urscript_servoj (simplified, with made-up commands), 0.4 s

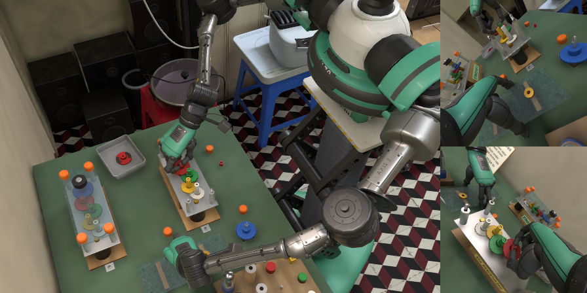R joints 60 48 -82 112 33 -57 55, 467 -88 100, 1 1 -100, 94 35 1, 3, tips 18 35 106, 19 60 107, 6 45 62, -10 42 56, -22 42 51. L joints 69 29 -94 50 125 -57 -88, 539 149 20, -1 0 -100, -1 100 0, 96, tips 15 12 123, 24 -105 124, 6 -106 125, -10 -40 66, -21 -39 60. Torso joints 325. Base. Camera 664 627 1085, -26 -58 -77, -91 41 0
right: servoj([1.0425, 0.8419, -1.4390, 1.9547, 0.5759, -0.9925, 0.9597])
right: rq_move(247)
right: set_thumb([0.018, 0.035, 0.106])
right: set_index([0.019, 0.060, 0.107])
right: set_middle([0.006, 0.045, 0.062])
right: set_ring([-0.010, 0.042, 0.056])
right: set_little([-0.022, 0.042, 0.051])
left: servoj([1.2062, 0.5147, -1.6380, 0.8675, 2.1902, -0.9936, -1.5395])
left: rq_move(0)
left: set_thumb([0.015, 0.012, 0.123])
left: set_index([0.024, -0.105, 0.124])
left: set_middle([0.006, -0.106, 0.125])
left: set_ring([-0.010, -0.040, 0.066])
left: set_little([-0.021, -0.039, 0.060])
set_torso([0.325])
set_base([0.000, 0.000, 0.0000])

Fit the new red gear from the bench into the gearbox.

right: servoj([1.0380, 0.8406, -1.4412, 1.9504, 0.5708, -0.9850, 0.9576])
right: rq_move(254)
right: set_thumb([0.018, 0.037, 0.105])
right: set_index([0.019, 0.057, 0.106])
right: set_middle([0.006, 0.045, 0.063])
right: set_ring([-0.010, 0.043, 0.056])
right: set_little([-0.021, 0.041, 0.052])
left: servoj([1.2063, 0.5158, -1.6381, 0.8690, 2.1901, -0.9933, -1.5392])
set_base([0.000, 0.000, 0.0002])
